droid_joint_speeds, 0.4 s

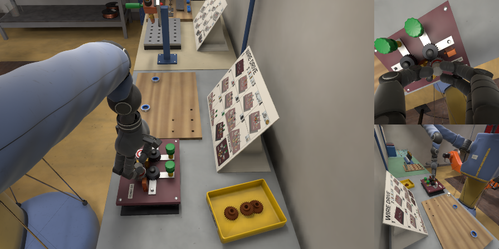R joints 124 47 -125 131 -69 11 -57, 583 -258 105, 0 1 -100, -70 -71 0, 12, tips 0 -18 158, 15 15 160, -15 18 161. Torso joints 608. Base. Camera 590 -725 730, 21 67 -71, 96 -29 1

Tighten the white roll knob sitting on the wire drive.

[-0.04, 0.02, 0.05, 0.00, -0.04, -0.01, 1.77, 1.00, 0.000, 0.000, 0.000, 0.000, 0.000, 0.000, 0.000, -0.003, -0.001, 0.001, 0.000, 0.000, 0.000]
